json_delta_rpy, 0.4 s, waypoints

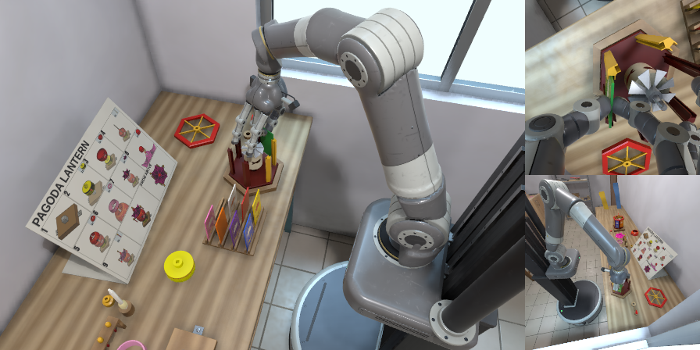R 501 -217 158, 3 9 -100, 38 92 9, 0, tips 0 -13 175, 30 95 176, 0 7 177, -30 95 177. Base. Camera 190 511 970, 25 -55 -79, -92 -38 -2

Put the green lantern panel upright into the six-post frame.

{"arm": {"position": {"x": -0.6, "y": -0.2, "z": -19.8}, "rotation": {"roll": -0.1, "pitch": -0.3, "yaw": 0.0}, "thumb": {"thumb_x": 0.0, "thumb_y": 12.6, "thumb_z": -5.5}, "index": {"index_x": 0.0, "index_y": 0.9, "index_z": -0.2}, "middle": {"middle_x": 0.0, "middle_y": -20.3, "middle_z": -10.3}, "ring": {"ring_x": 0.0, "ring_y": 0.4, "ring_z": -0.6}}}
